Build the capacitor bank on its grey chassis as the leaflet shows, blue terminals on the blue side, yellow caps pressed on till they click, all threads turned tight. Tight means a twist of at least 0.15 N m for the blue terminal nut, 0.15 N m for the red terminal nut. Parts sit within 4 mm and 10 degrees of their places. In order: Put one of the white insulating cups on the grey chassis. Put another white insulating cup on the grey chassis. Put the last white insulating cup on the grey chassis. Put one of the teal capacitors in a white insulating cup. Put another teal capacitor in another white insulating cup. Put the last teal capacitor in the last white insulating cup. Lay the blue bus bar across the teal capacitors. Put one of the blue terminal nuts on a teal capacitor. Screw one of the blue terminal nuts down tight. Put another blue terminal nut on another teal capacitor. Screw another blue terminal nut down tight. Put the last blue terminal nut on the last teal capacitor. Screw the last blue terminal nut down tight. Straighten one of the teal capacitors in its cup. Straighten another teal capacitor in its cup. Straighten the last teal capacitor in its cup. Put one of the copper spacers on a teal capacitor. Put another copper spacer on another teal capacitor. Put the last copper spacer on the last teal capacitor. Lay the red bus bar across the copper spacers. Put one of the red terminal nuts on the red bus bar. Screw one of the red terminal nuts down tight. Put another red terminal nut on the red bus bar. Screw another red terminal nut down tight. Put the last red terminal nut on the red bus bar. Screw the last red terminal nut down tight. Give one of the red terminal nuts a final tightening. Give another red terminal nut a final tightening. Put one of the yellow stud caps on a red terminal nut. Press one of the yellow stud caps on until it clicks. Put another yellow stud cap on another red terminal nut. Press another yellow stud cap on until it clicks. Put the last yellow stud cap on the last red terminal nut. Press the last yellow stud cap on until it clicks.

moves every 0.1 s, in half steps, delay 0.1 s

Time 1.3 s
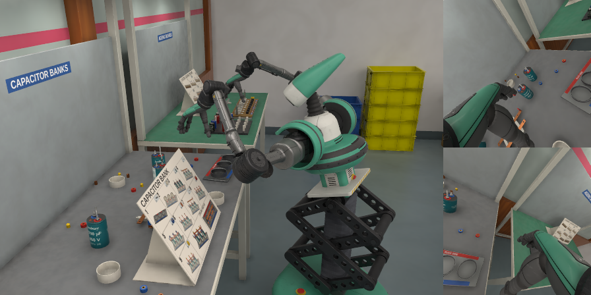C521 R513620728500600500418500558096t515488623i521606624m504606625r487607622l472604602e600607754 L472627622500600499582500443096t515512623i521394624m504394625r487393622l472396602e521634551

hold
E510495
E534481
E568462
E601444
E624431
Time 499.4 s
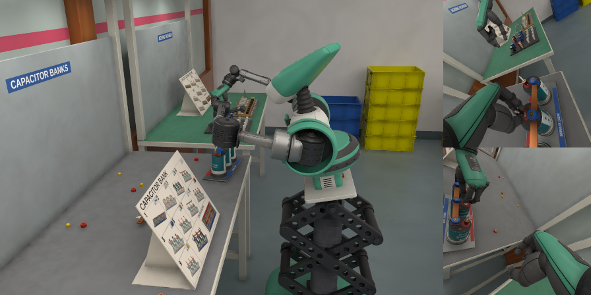C521 R496643758500600500413500451016t515525624i515569625m506544574r490540566l479539559e589617741 L496662691500600500524500403004t515464624i524446626m506444626r490457556l478458551e502614582

L500512500
L500510500
hold
hold
hold
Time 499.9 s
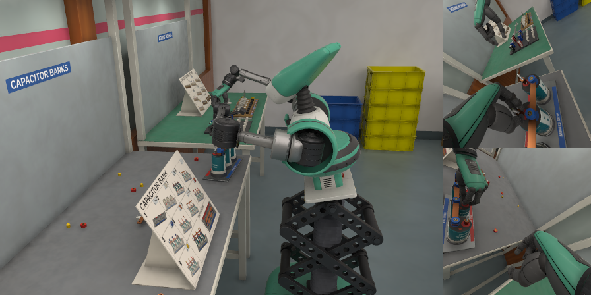C521 R496643758500600500413500451016t515525624i515569625m506544574r490540566l479539559e589617741 L495664691500600500524500403004t515464624i524446626m506444626r490457556l478458551e502614582

Lt501495499i499504499m500503499
Lt500501500i500501500m500501500
Li500499500m500499500
Lt500501500i500498500m500498500
Lt500501500i500497500m500497500
Lt500502500i500497500m500497500
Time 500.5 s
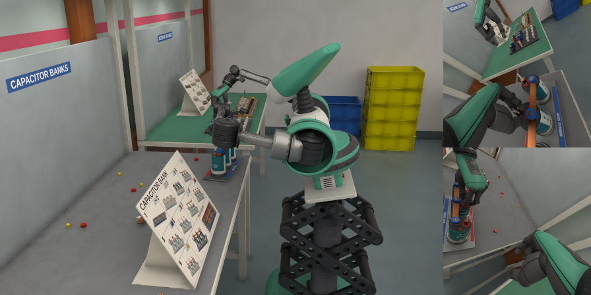C521 R496643758500600500413500451016t515525624i515569625m506544574r490540566l479539559e589617741 L495664691500600500524500403008t515466625i524445626m506443626r490457556l478458551e502614582

Lt500507500i500491500m500493500r500501502l500501503
Lt500505500r500502506
Lt500502500r500501505l501502506
Li500499499l501501503
Lr500500502l500500503
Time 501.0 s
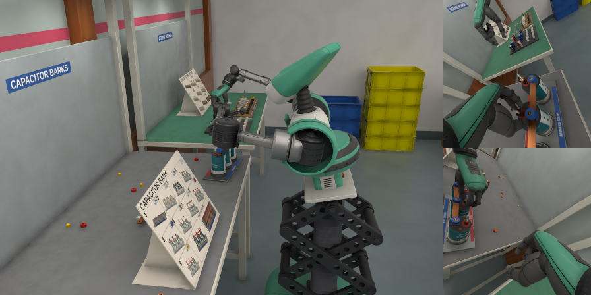C521 R496643758500600500413500451016t515525624i515569625m506544574r490540566l479539559e589617741 L495664691500600500524500403022t515472625i524435626m506435626r490459561l478460556e502614582

Lr500500502l500500502
Lm501500499
Lr500500502
Ll500500501
hold
Lr500501501
Ll501501501
Lr500501501
L501484499
L501458499
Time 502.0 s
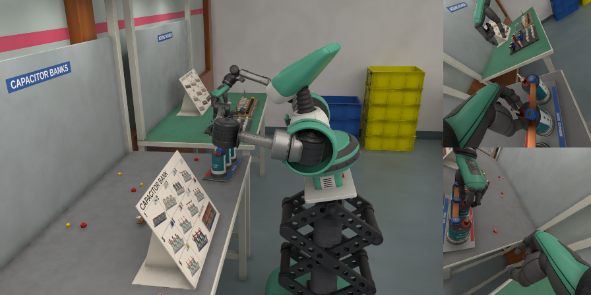C521 R496643758500600500413500451016t515525624i515569625m506544574r490540566l479539559e589617741 L495664691500600500524500403021t515471625i524436625m507435625r490460566l479461560e502614582

L500428494500498500500t500503499i500496500m500497500
L501406486500494500500e506452492
L500400465500490500500t500503500
L502408439500486500500
L503424417500484500500
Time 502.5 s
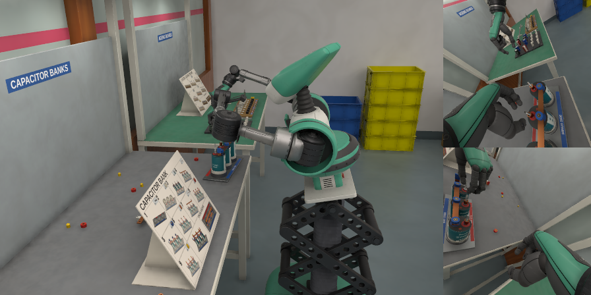C521 R496643758500600500413500451016t515525624i515569625m506544574r490540566l479539559e589617741 L496644686500600500529500404027t515474624i524432625m507432625r490460566l479461560e502604576

L503438402500484500500
L504450394499484499500e500472405
L504460388499486499500e506474400
L504466386497486500500
L504470386497484500500
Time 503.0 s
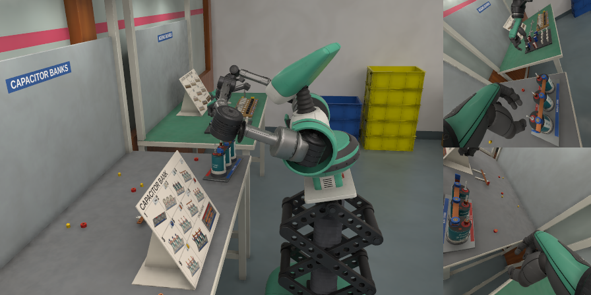C521 R496643758500600500413500451016t515525624i515569625m506544574r490540566l479539559e589617741 L497631664500600501541501409028t515475624i524432625m507432625r490460566l479461560e502598557

L504474386499484499500
L503478384499484499500e529500401
L503480384497484500500
L503482384497484500500
L503484384499486499500
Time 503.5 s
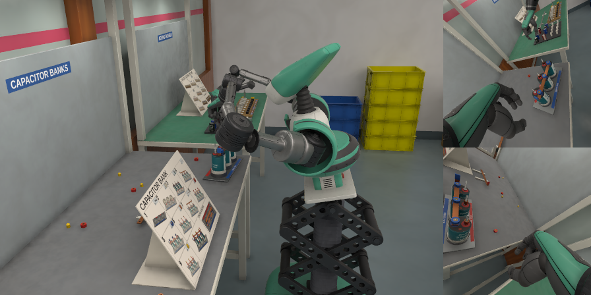C521 R496642758500600500413500451016t515525624i515569625m506544574r490540566l479539559e589617741 L498624635499600501554501416028t515475624i524432625m507432625r490460566l479461560e509598531

L501484383499486499500
L501486383499484499500e564522410
L502488383497484500500
L501490383497484500500
L500490384499484499500
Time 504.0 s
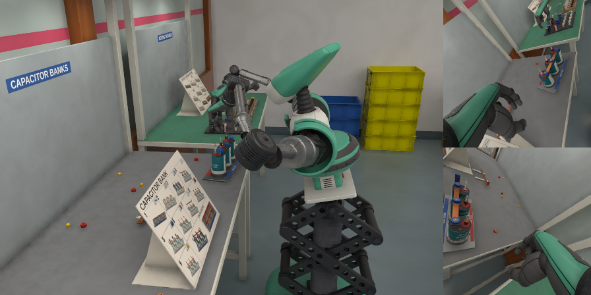C521 R496643758500600500413500451016t515525624i515569625m506544574r490540566l479539559e589617741 L499620605499600501565501424028t515475624i524432625m507432625r490460566l479461560e524604507

L499490382499484499500
L497492381499486499500
L496494382497486500500
L496494382497484500500
L494494384499484499500
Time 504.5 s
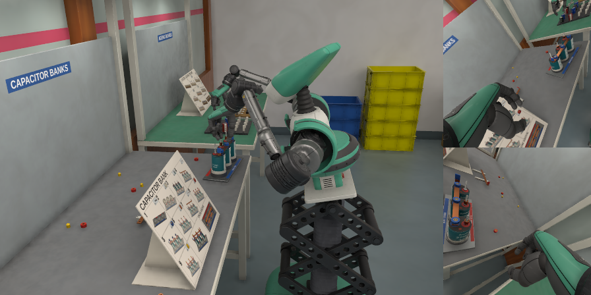C521 R496643758500600500413500451016t515525624i515569625m506544574r490540566l479539559e589617741 L499617576499600501574501433028t515475624i524432625m507432625r490460566l479461560e544615492

L493494385499484499500
L492496383499484499500
L489496383497484500500e553534487
L487498385499484501500e546530494
L486500386500484500500e537526496
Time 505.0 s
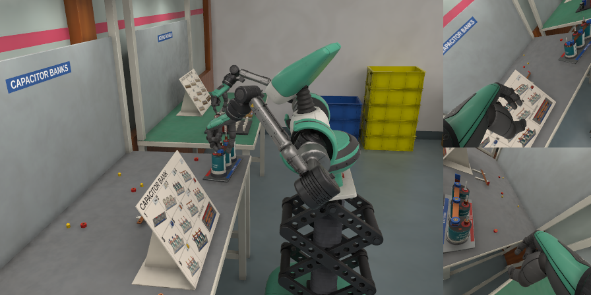C521 R496643758500600500413500451016t515525624i515569625m506544574r490540566l479539559e589617741 L498616543500600500584500445028t515475624i524432625m507432625r490460566l479461560e565625487

L483500386499486499500
L480502386497486500500
L474504385499488501500
L473508387
L469510388e499502499
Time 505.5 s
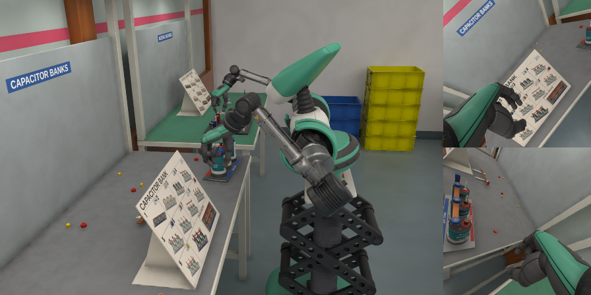C521 R496643758500600500413500451016t515525624i515569625m506544574r490540566l479539559e589617741 L493617513500600501590501456028t515475624i524432625m507432625r490460566l479461560e571628487

L463514391e486498499
L457518393e479492500
L451524398e474488502
L444532405499498501500
L435542413
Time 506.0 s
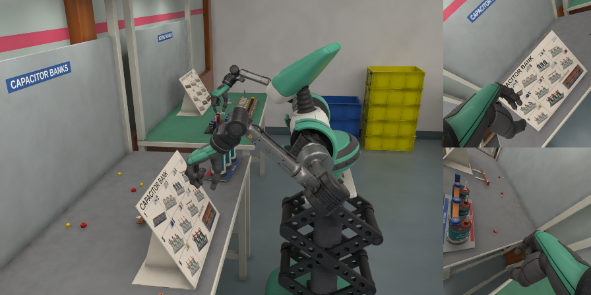C521 R496643758500600500413500451016t515525624i515569625m506544574r490540566l479539559e589617741 L485621488500600501590500456028t515475624i524432625m507432625r490460566l479461560e567627487

L429552424
L427562437
L426574451
L428584465
L432592478
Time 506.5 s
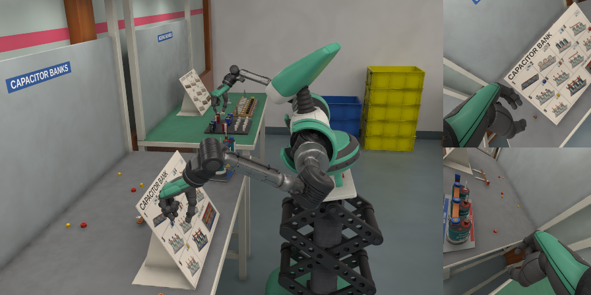C521 R496643758500600500413500451016t515525624i515569625m506544574r490540566l479539559e589617741 L467638468501600501590500456028t515475624i524432625m507432625r490460566l479461560e555622488

L438598488
L446604495
L456610499
L466608504
L476604506
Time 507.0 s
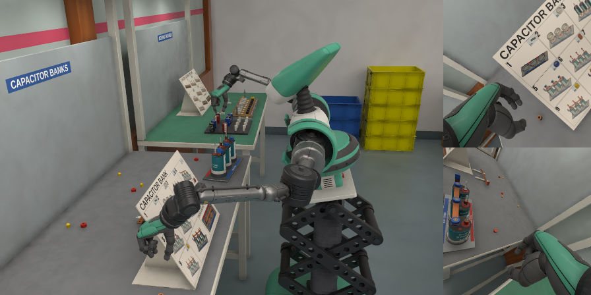C521 R496643758500600500413500451016t515525624i515569625m506544574r490540566l479539559e589617741 L454664465501600500590499456028t515475624i524432625m507432625r490460566l479461560e547623491

L484592503501500501500
L491580502
L496556501
L499526501
hold
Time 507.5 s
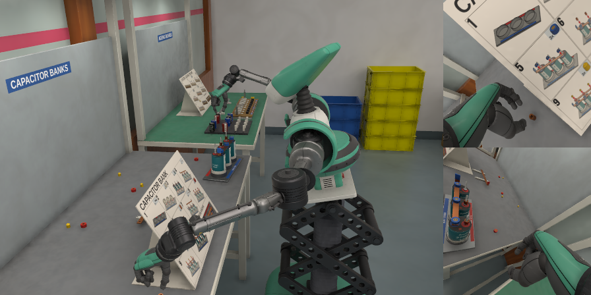C521 R496643758500600500413500451016t515525624i515569625m506544574r490540566l479539559e589617741 L451684465500600500590500456028t515475624i524432625m507432625r490460566l479461560e544626492

hold
hold
L510510502500504500500
L518524502500510500500
L518534502500512500500
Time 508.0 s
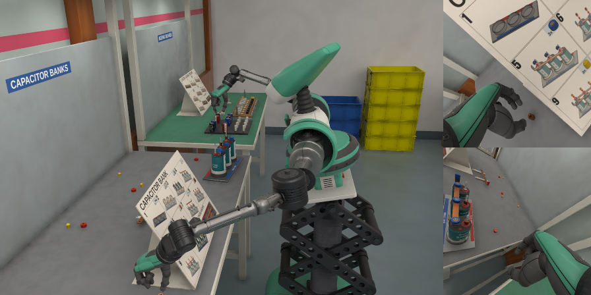C521 R496643758500600500413500451016t515525624i515569625m506544574r490540566l479539559e589617741 L452684466500600500589500455028t515475624i524432625m507432625r490460566l479461560e544626492

L510536502500510500500
L504534502500506500500
L503528500
L501518501
hold
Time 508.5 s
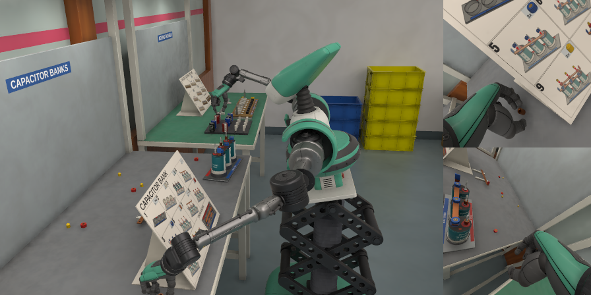C521 R496643758500600500413500451016t515525624i515569625m506544574r490540566l479539559e589617741 L454693466500600500586500449028t515475624i524432625m507432625r490460566l479461560e544627492

L500500500
Lt500496500i500502500m500502500
Lt500494500i500504500m500504500
Li500504500m500504500
Lt500495500i500504500m500505500
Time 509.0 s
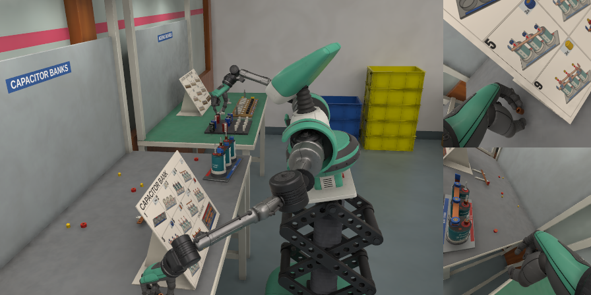C521 R496643758500600500413500451016t515525624i515569625m506544574r490540566l479539559e589617741 L454694466500600500586500449023t515471624i524434625m507434625r490460566l479461560e544627492

Lt500496500i500504500m500504500
Lt500496500i500504500m500505500
Lt500496500i500505500m500505500
Lt500495500i499505500m500505500
Lt500499500i499505500m500505500
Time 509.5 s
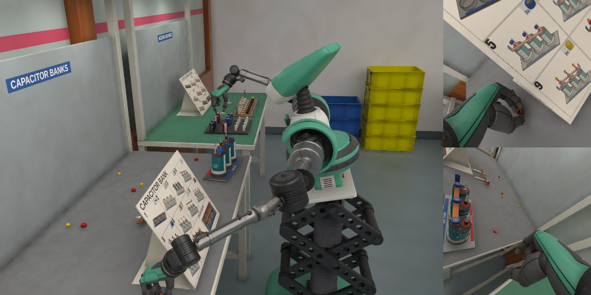C521 R496643758500600500413500451016t515525624i515569625m506544574r490540566l479539559e589617741 L454694466500600500586500449009t515465625i524440625m507441625r490460566l479461560e544627492

Lt500496498i499501499m499501499
Lt501491496i499502498m499502498r500499498l500499498
Lt501488496i499503498r500500497l501500497
Lt501491497i499505498m500503498l501500497
Li499506498m500503499r500500497l501500497
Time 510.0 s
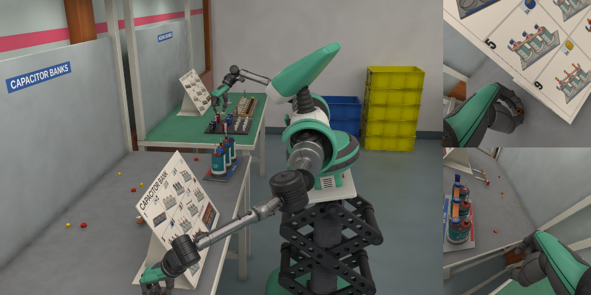C521 R496643758500600500413500451016t515525624i515569625m506544574r490540566l479539559e589617741 L454694466500600500586500449006t515462623i524440625m506444625r490460564l479461558e544627492

Lt501493498r500500497
Lm500502499r500500497l500500498
Lr499500497l500500498
hold
Lr500499497l500499498
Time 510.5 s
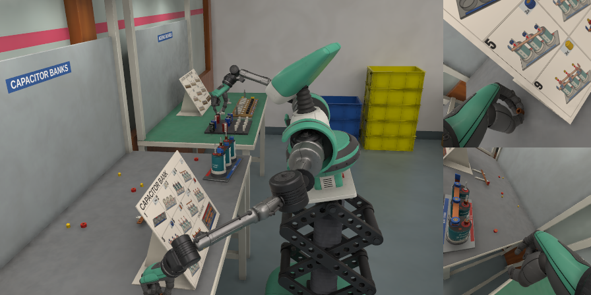C521 R496643758500600500413500451016t515525624i515569625m506544574r490540566l479539559e589617741 L454694466500600500586500449005t515462624i524441625m506444624r490460559l479461554e544627492

L500494500
L500472500
L500444500i499506498r499499499l500499499
L503416500
L507398499500502500500
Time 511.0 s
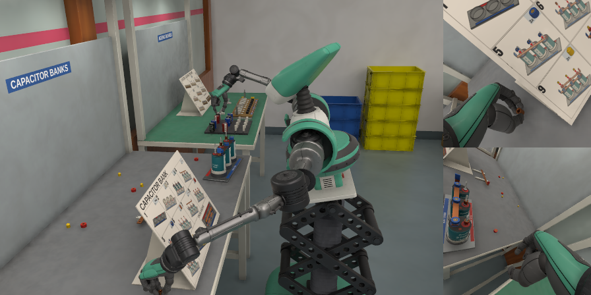C521 R496643758500600500413500451016t515525624i515569625m506544574r490540566l479539559e589617741 L454689466500600500586500449005t515462624i524441625m506444624r490459557l479460552e545626491

L513388499r500498499l500499499
L518386499
L526386498
L531388499
L540390502
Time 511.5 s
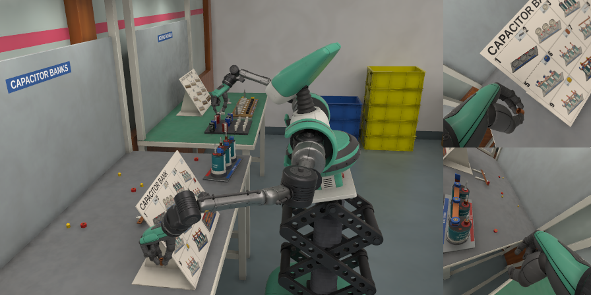C521 R496643758500600500413500451016t515525624i515569625m506544574r490540566l479539559e589617741 L459658466500600500586500449005t515462624i524441625m506444624r490457556l478458551e550622490

L546394509
L554398515
L563404524499500499500
L569414535
L571424549e543512491
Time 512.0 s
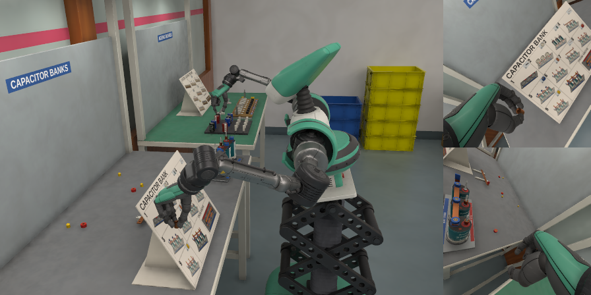C521 R496643758500600500413500451016t515525624i515569625m506544574r490540566l479539559e589617741 L472632470500600500586500449005t515462624i524441625m506444624r490457556l478458551e559621488

L570438566e543516494
L567450580e544518495
L561466594e545516497
L552474602501502499500e536514497
L544484608501504499500e526514498
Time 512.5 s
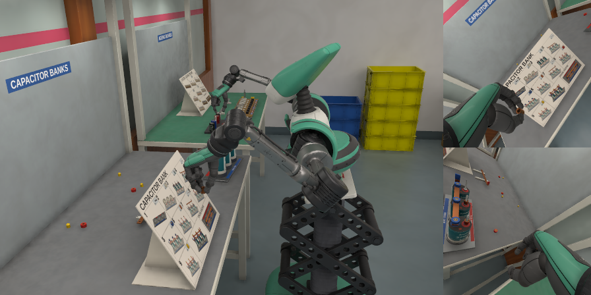C521 R496643758500600500413500451016t515525624i515569625m506544574r490540566l479539559e589617741 L487619486499600499586500449005t515462624i524441625m506444624r490457556l478458551e568624487

L537490612501508499500
L530498616503516497500
L524502619503522497500
L518504618501524499500
L514506620501524499500
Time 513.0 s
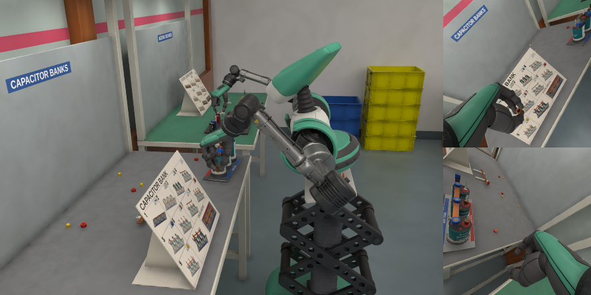C521 R496643758500600500413500451016t515525624i515569625m506544574r490540566l479539559e589617741 L496617517500600499580500440005t515462624i524441625m506444624r490457556l478458551e571626487

L511508619501526499500
L508510619504526499500
L505512619504526499500
L505512619501526499500
L503512619501524499500
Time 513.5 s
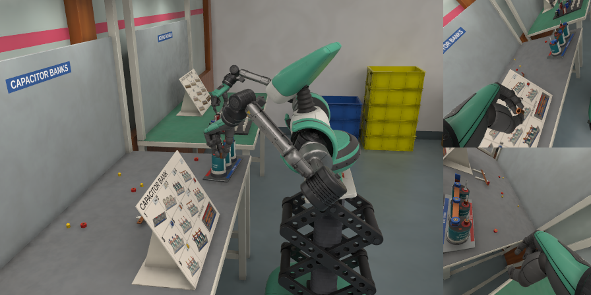C521 R496643758500600500413500451016t515525624i515569625m506544574r490540566l479539559e589616741 L498619547500600499566500425005t515462624i524441625m506444624r490457556l478458551e561622487

L500512619503524500500
L499514617503524500500t502493498i498507498m500501500
L499514617503524500500
L497516616501524499500
Re500502500 L494516616501526499500e413474547
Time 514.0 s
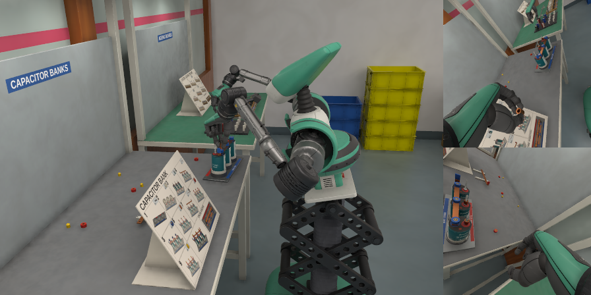C521 R496643758500600501413500451016t515525624i515569625m506544574r490540566l479539559e589616741 L497622574500600499551500414005t515463624i523441625m506444625r490457556l478458551e546617491

L493516617501524499500e415472555
L493514617503524500500e418474561
L494518616503524500500e420478570
L492518616503524500500
L492518616501524501500
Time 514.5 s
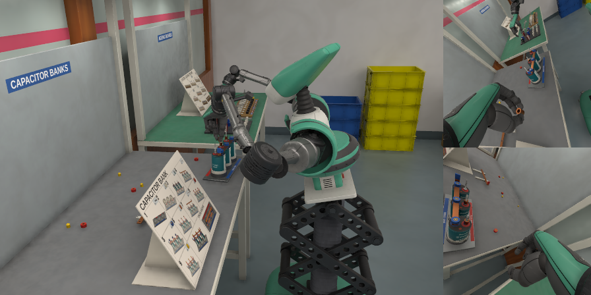C521 R496642758500600501413500451016t515525624i515569625m506544574r490540566l479539559e589617741 L495626606501600499529499404006t515463624i523441625m506444625r490457556l478458551e519609510

L490520614501524501500
L490522614503524500500
L489524616503524500500e450494597
L489526616503524500500
L490526614501524501500
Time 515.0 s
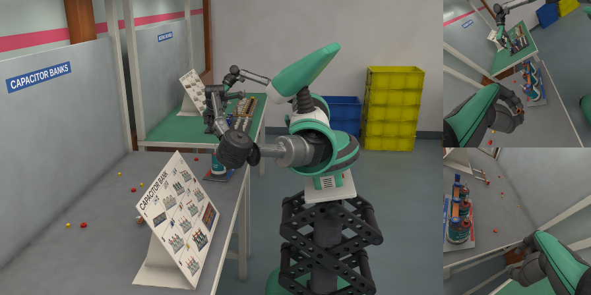C521 R496643758500600501413500451016t515525624i515569625m506544574r490540566l479539559e589617741 L492631632500600499510499401006t515463624i523441625m506444625r490457556l478458551e506608529

L490532611501522501500
L489538610503522500500
L488546603503522500500e487518598
L490552590503522500500
L494554559501516501500
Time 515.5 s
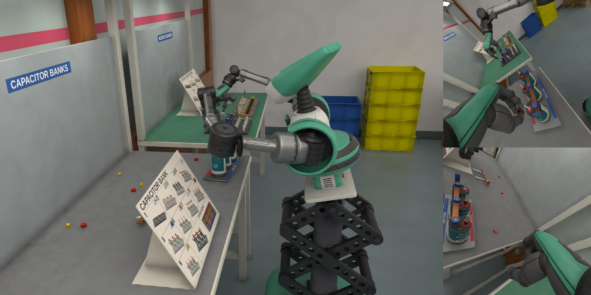C521 R496643758500600500413500451016t515525624i515569625m506544574r490540566l479539559e589617741 L490640660501600500490500401006t515463624i523441625m506444625r490457556l478458551e499611556

L497550530501510501500
L497530508
L497512500t501496499i500505498m500501500
Lr500500501l500500501
hold
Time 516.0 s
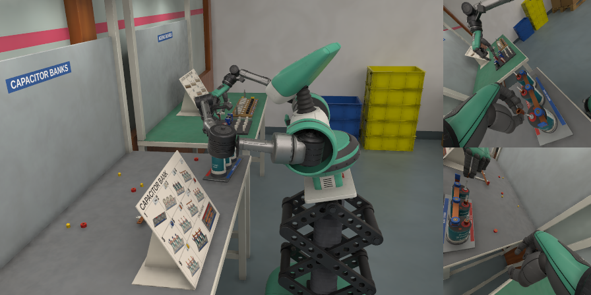C521 R496643758500600500413500451016t515525624i515569625m506544574r490540566l479539559e589617741 L489649668500600500481500402006t515463624i523441625m506444625r490457556l478458551e498616564

L500500500i499504499l501501501
L499504501
L500508503
L500510503
L500510503
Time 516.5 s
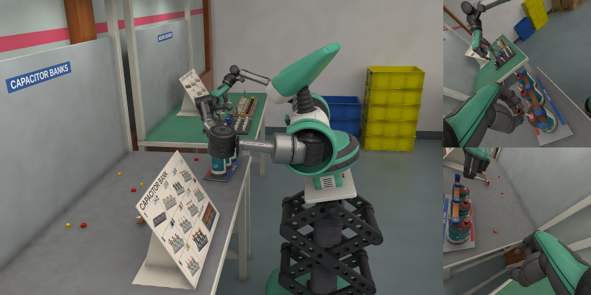C521 R496643758500600500413500451016t515525624i515569625m506544574r490540566l479539559e589617741 L488651669500600500481500402006t514463624i524441625m506444625r490457557l479459552e498617565

L500508503
L500508500
L500510500
L500512500
L500510500
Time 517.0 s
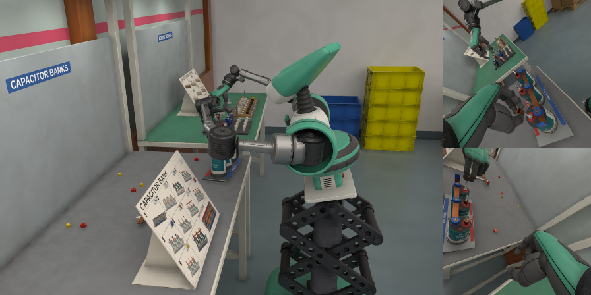C521 R496643758500600500413500451016t515525624i515569625m506544574r490540566l479539559e589617741 L488654669500600500481500402006t514463624i524441625m506444625r490457557l479459552e498618565

L501510499
L501510499
L500510500
L500510500
L500510500
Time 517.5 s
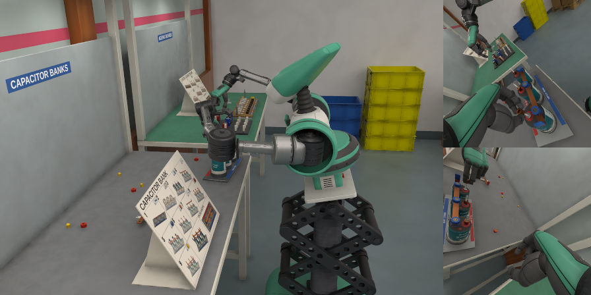C521 R496643758500600500413500451016t515525624i515569625m506544574r490540566l479539559e589617741 L488656669500600500481500402006t514463624i524441625m506444625r490457557l479459552e498619565

L500510500
L499510499
L499510499
L501510499
L501510499
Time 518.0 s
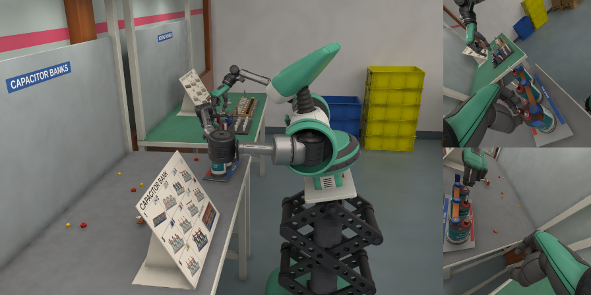C521 R496643758500600500413500451016t515525624i515569625m506544574r490540566l479539559e589617741 L488659669500600500481500402006t514463624i524441625m506444625r490457557l479459552e498621564

L500510500
L500510500
L500510500e500498497
L500510500
L500510500
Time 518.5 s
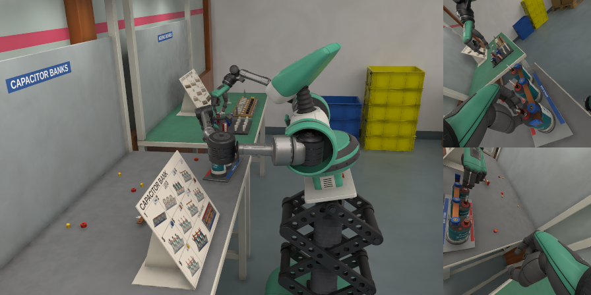C521 R496643758500600500413500451016t515525624i515569625m506544574r490540566l479539559e589617741 L488662669500600500481500402006t514463624i524441625m506444625r490457557l479459552e498622564

L500512500
L499510499
hold
hold
hold
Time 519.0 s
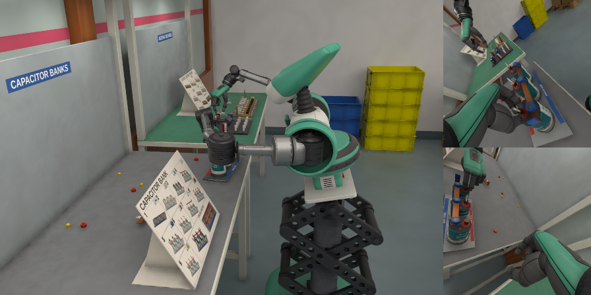C521 R496643758500600500413500451016t515525624i515569625m506544574r490540566l479539559e589617741 L488664669500600500481500402006t514463624i524441625m506444625r490457557l479459552e498622564

Lt501498499i499502499
Lt500499500i500501500m500501500
Lt500501500i500499500m500499500
Lt500502500i500498500m500498500
Lt500502500i500498500m500497500
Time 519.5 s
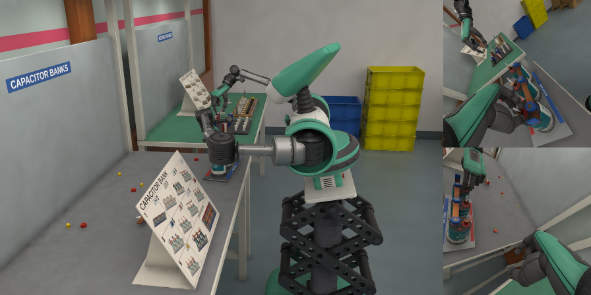C521 R496643758500600500413500451016t515525624i515569625m506544574r490540566l479539559e589617741 L488664669500600500481500402007t514464624i524440625m506444625r490457557l479459552e498622564

Lt500503500i500497500m500496500
Lt500505500i500495500m500494500r500501502l500501502
Li500497500m500495500r500502506l500501504
Lt501503500l500501503
Lr500500504l501502503
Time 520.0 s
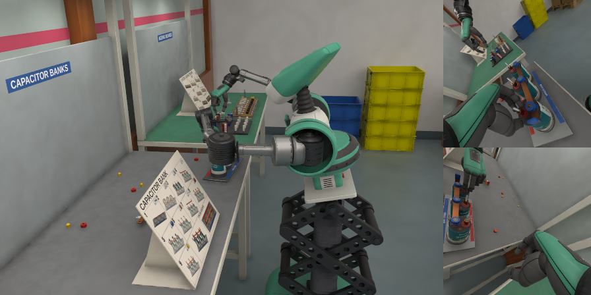C521 R496643758500600500413500451016t515525624i515569625m506544574r490540566l479539559e589617741 L488664669500600500481500402019t514470624i524435625m506437625r490458560l478460554e498622564

Lr500500502l501501503
Lr500500502
Lr500500502
Ll500500501
Lr500501501l500500501
Lr500501501l500500501
hold
Rt500498501i500502501
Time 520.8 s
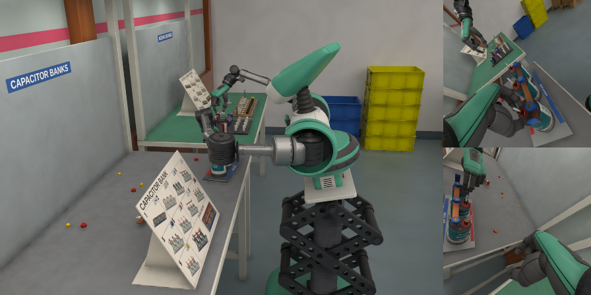C521 R496643758500600500413500451016t515525624i515569625m506544574r490540566l479539559e589617741 L488664669500600500481500402020t515471624i524435625m506436625r490460566l479461559e498622564

Rt499491502i499511502
Rt499478502i499523501
Rt500470499i500530498
Rt501473497i501524497
hold
hold
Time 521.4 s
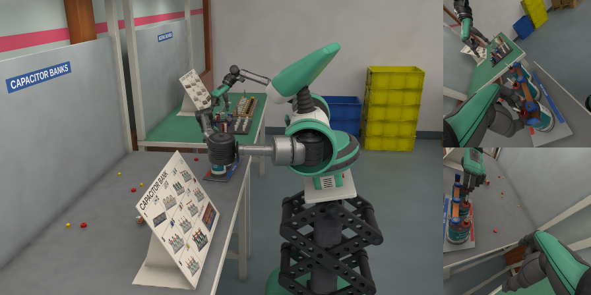C521 R496643758500600500413500451063t515494625i515602625m506544574r490540566l479539559e589617741 L488664669500600500481500402020t515471624i524435625m506436625r490460566l479461559e498622564

hold
hold
hold
hold
L501474499
L501446499
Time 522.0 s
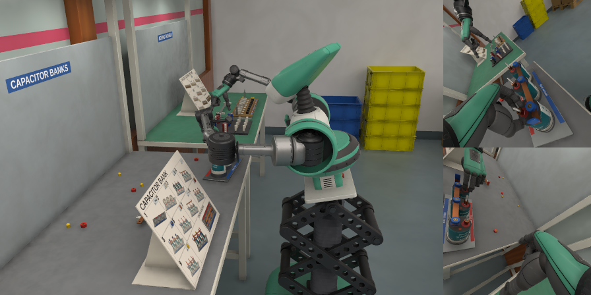C521 R496643758500600500413500451071t515488623i515604624m506544574r490540566l479539559e589617741 L488663669500600500481500402020t515471624i524435625m506436625r490460566l479461559e498622564

L502424493500498500500
L499420482500494500500e502460487
L495424453500488500500e502462458
L491436425500482500500e505466428
L486448404500478500500e509474411
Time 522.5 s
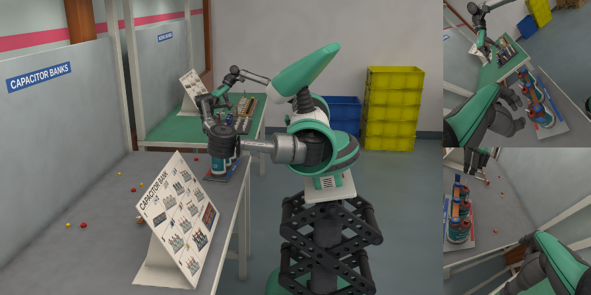C521 R496643758500600500413500451071t515488623i515604624m506544574r490540566l479539559e589617741 L487646663499600500487500401020t515471624i524435625m506436625r490460566l479461559e498615560

L487456396499476499500e516478402
L487464393499474499500
L485468392499474499500
L485472392499474499500
L486474389499472499500
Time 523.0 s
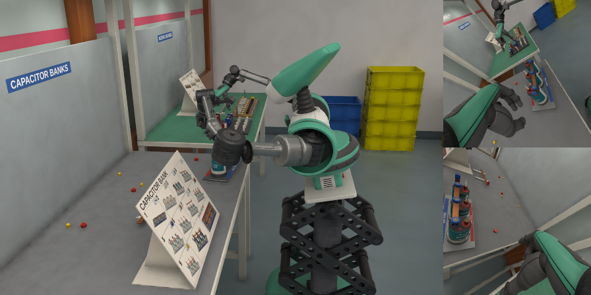C521 R496643758500600500413500451071t515488623i515604624m506544574r490540566l479539559e589617741 L484636636500600500509500400020t515471624i524435625m506436625r490460566l479461559e503610536

L486474389500472500500e550494409
L486476389497472500500
L485476392497472500500
L485478392499472499500
L484480390500472500500
